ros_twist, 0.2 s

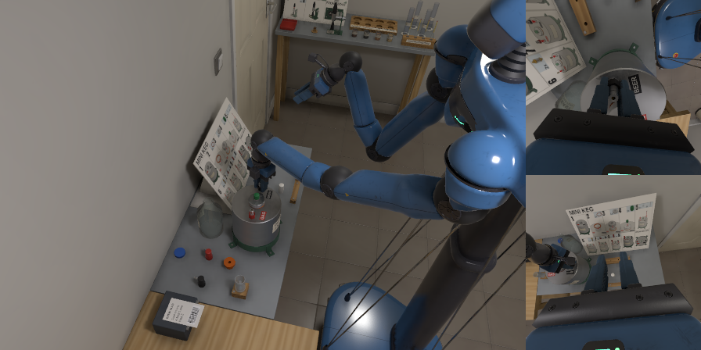R 509 -364 461, 71 4 -71, 5 -100 -1, 24. L 589 -133 210, 0 0 -100, -88 48 0, 20. Base. Camera 375 863 1355, 14 -67 -73, -97 -23 2

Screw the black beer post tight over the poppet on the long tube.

right_twist: {linear: {x: 0.000, y: 0.000, z: 0.000}, angular: {x: 0.00, y: 0.00, z: 0.00}}
right_gripper: {position: 0.024}
left_twist: {linear: {x: 0.000, y: 0.000, z: 0.000}, angular: {x: 0.00, y: 0.00, z: -2.01}}
left_gripper: {position: 0.011}
cmd_vel: {linear: {x: 0.000, y: 0.000}, angular: {z: 0.00}}
